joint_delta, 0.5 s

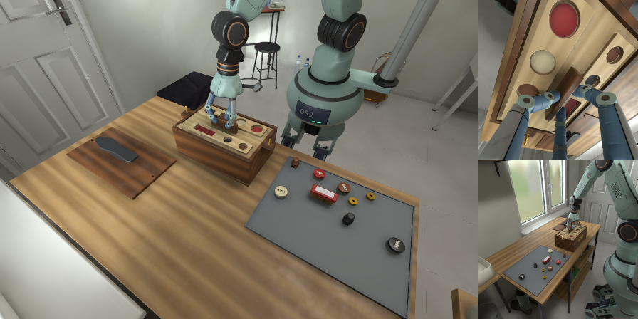R joints 25 21 112 8 33 -31, 423 -194 149, 11 -3 -99, 99 1 11, 27, tips 0 -5 145, 23 19 148, -23 19 147. Torso joints 268. Base. Camera 888 145 561, -59 -36 -72, -53 85 1

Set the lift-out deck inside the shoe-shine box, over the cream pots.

R516531528541437442486t500510494i497492499m500493499 B500500500
